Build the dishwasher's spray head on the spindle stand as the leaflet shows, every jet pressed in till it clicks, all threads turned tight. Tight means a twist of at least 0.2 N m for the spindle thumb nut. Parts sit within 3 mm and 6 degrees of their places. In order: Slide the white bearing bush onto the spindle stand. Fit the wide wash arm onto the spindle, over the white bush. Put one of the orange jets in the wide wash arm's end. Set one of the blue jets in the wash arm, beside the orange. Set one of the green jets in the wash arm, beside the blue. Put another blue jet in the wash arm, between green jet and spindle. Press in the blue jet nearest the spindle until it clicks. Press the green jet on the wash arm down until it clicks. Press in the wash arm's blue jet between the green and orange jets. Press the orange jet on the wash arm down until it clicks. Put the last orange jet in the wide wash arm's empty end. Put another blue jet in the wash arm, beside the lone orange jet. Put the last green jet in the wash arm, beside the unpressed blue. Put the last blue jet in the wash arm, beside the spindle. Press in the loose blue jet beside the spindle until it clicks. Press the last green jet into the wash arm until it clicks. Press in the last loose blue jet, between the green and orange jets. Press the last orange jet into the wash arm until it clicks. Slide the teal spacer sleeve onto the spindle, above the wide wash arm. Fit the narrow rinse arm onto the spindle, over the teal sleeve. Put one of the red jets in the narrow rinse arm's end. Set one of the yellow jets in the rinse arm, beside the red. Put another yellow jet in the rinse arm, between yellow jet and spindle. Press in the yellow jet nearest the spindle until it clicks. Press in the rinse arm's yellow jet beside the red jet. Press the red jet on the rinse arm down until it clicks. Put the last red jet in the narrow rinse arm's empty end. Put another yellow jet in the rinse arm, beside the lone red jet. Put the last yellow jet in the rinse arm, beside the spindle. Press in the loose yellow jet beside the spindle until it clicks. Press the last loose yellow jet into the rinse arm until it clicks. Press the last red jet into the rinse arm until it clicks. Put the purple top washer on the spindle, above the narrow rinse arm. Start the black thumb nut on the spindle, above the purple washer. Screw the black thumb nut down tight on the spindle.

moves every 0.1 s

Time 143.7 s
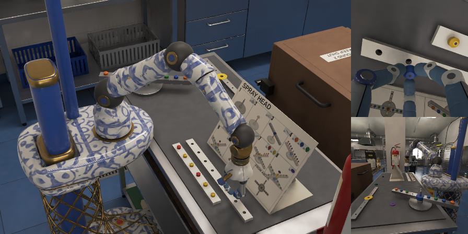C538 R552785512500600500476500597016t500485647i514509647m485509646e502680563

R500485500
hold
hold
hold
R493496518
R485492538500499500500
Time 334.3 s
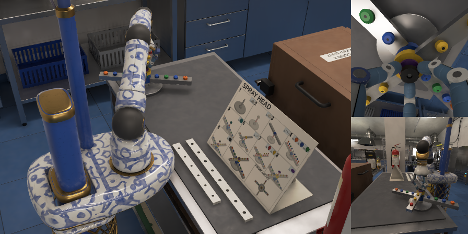C538 R464770694497600500403497478026t500479646i518511646m482511646e466690614

Rt500504500i497498500m504498500
Rt500504500i497498500m501499500
Rt500499500i497498500m499500500
Rt500503499i497498499m504497498
Rt500507497i491495496m511493495
R500500500500502500500t500510496i490494494m513493494
R500500500500511500500i490494494
R500499499500523500500
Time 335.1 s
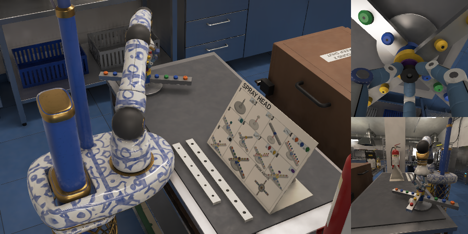C538 R464770694497600500401497484021t500481646i516509646m484510646e466690614

R500499499500537500500m510494495
R500499499500548500500i489495494m511493494
R499499499500552500500t500510495i487494493m512492493
R499499499500554500500t500511494i485493492m514491492
R499499499501554500500t500512494i485492492m515491492e486497499
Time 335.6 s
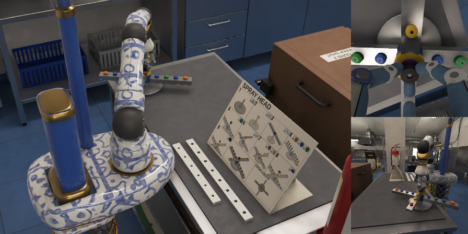C538 R465770694499600502423498564021t500482646i516509646m484509646e462688613

R500499500501554501500
R499499500500554501500t500511495
R499499500500553500500
R499499500500554500500
R499499500500554500500
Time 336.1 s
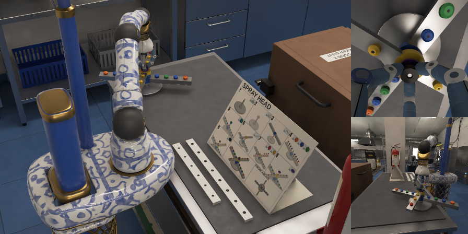C538 R465770694501600502514498599020t500482646i516509646m484509646e455689613

R499499500500554500500
R499499500501554500500
R500499500501554500500e488505502
R500499500500553500500
R500499500500553500500
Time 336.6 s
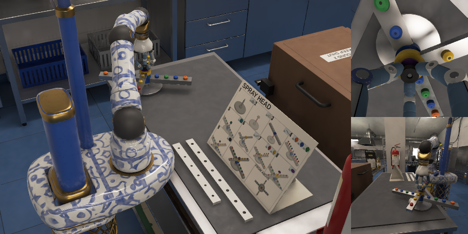C538 R465770694503600500591497542020t500482646i516509646m484509646e450692614

R500499500501554500500
R500499500501555500500
R500499500500554500500
R500499500500553500500
R500499500500552500500
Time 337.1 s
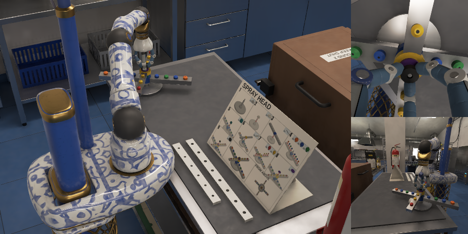C538 R464770694502600498583497445020t500482646i516509646m485509646e448696616

R500499500501542500500
R500499499501531500500
R500499499500517500500
Rt500510496i486494493m512493494
Rt500508497i489495495m509495496
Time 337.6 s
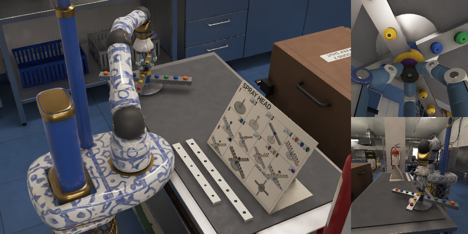C538 R464770694501600497548497413020t500482646i516509646m485509646e447697616

hold
Rt500506497i491497496m507496496
Rt500502499i497499499m503498499
Rt500499500i501500500m499500500
Rt500499500i501500500m499501500
Rt500498500i501501500m499501500
Ri501501500m498501500
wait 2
R500500500500498500500t500499500i501501500m498501500
R500500500500489500500
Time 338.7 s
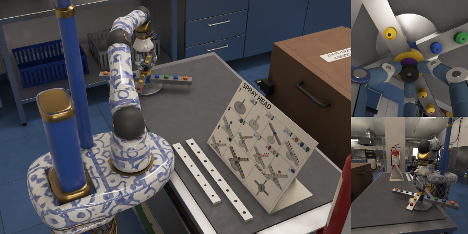C538 R464770694501600497550497413028t500478646i519510646m481511646e447697616

R500499500500477500500t500499500i501501500e499500499
R500499500500463500500t500499500i501501500
R500500500500452500500
R501499500500447500500
R501499499500446500500
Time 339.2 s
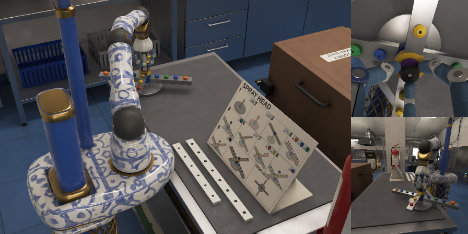C538 R464770694502600498595497467031t500477646i520511646m480512646e448695615

R500499499500447500500
R500500500500446500500
R500500500500446500500
R500500500500446500500e504494497
R500499500500446499500
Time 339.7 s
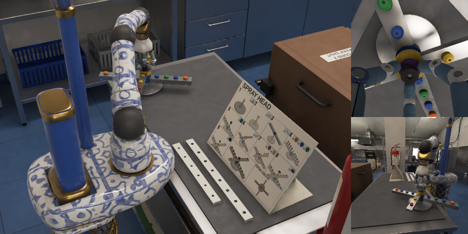C538 R464770694502600501578498563031t500477646i520511646m480512646e451691614

R501499499500446499500
R501500499500447500500
R500500500500447500500
R500499500499446500500
R500499500499446500500
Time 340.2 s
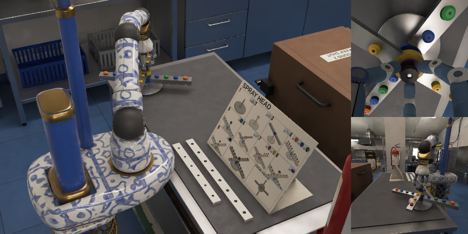C538 R464770694500600503489497599031t500477646i520511646m480512646e457688613

R500500500500446500500
R500500500500446500500
R501500500500446500500
R501500500500446500500
R500500499500447499500e506503501
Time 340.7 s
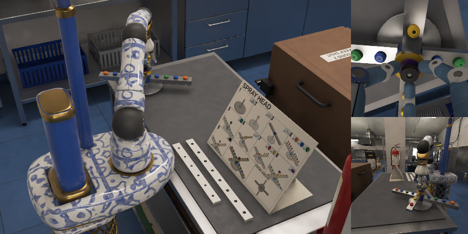C538 R465770694497600502410497543031t500477646i520511646m480512646e463689613

R500499500500448499500
R500499500500458500500
R501500500500470500500
R500500500500483500500
hold
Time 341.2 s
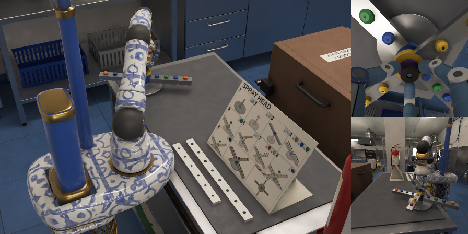C538 R464770694497600500403497477031t500477646i520511646m480512646e466690614

hold
hold
Rt500504500i496498500m504497500
hold
Rt500504500i496498500
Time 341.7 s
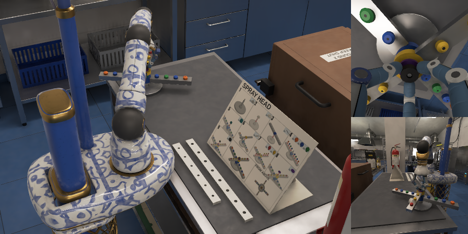C538 R464770694497600500403497477025t500480647i518510647m483510647e466690614

Rt500499500i495498500m504498500
Rt500502499i497499499m502499499
Rt500506497i492496496m507496496
Rt500511496i487493493m513493493
Rt500512495i485492492m515492492
R500499500500506500500i485492492
R500499500500516500500t500508497i488494494m512493494
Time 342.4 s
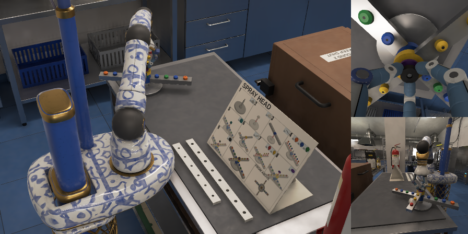C538 R464770694497600500401497484021t500482646i517508646m485509646e466690614

R500499499500530500500t500507497m511493494
R500499499500543500500i488495494
R500499499500552500500t500508496i487495494
R500499500500553500500t500510496i486494493m513492493
R500499500500554501500t500511495i484493492m515491492
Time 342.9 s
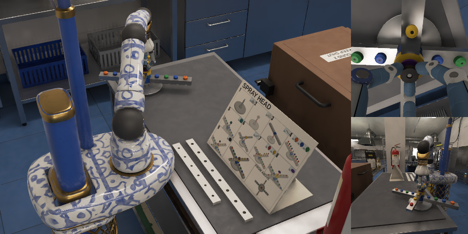C538 R464770694498600502423498564021t500482646i516509646m485509646e462689613

R500499500501554501500i483493491m516491491e486497499
R500499500501554500500t500511495
R499499500500554500500
R500499500500554500500
R500499499500554500500
